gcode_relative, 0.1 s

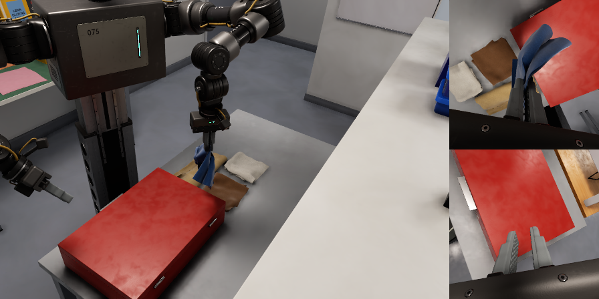R 419 -296 261, 35 57 -74, 86 12 50, 19. L 475 126 297, 0 0 -100, -34 -94 0, 4. Base. Camera 1167 -391 941, -61 52 -60, 60 79 7

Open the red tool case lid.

T1 G91 G1 X-7.8 Y2.4 Z-6.7 A1.0 B-2.4 C1.6 S18.9
T2 G91 G1 X-2.0 Y7.4 Z-0.4 A0.0 B0.0 C3.1 S1.7
